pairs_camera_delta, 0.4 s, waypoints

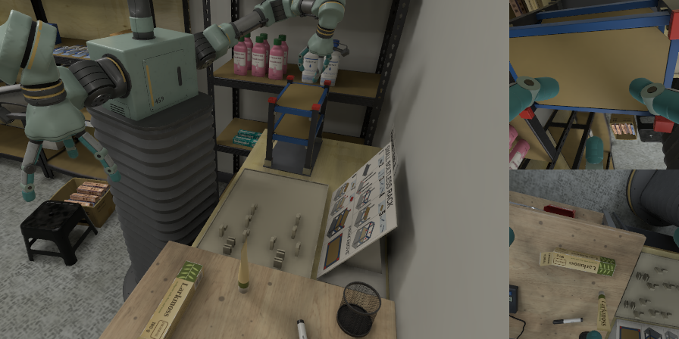R -349 6 615, -3 82 57, 56 -46 69, 142, tips 0 -82 147, 71 41 147, -71 41 147. L 222 -370 1209, -11 62 78, 5 78 -62, 70, tips 0 43 146, 37 -21 147, -37 -21 147. Base. Camera 781, 3 -82 -57

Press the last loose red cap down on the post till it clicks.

R: position x=-1 y=+1 z=+0 rotation rx=+0.0 ry=+0.1 rz=-0.1 thumb thumb_x=+0 thumb_y=+0 thumb_z=+0 middle middle_x=+0 middle_y=+0 middle_z=+0 | L: position x=-69 y=+49 z=-97 rotation rx=+2.3 ry=+26.1 rz=+19.5 grip=+1 thumb thumb_x=+0 thumb_y=+0 thumb_z=+0 index index_x=+0 index_y=+0 index_z=+0 middle middle_x=+0 middle_y=+0 middle_z=+0 | base forward=+0 left=-1 turn_left=+0.0
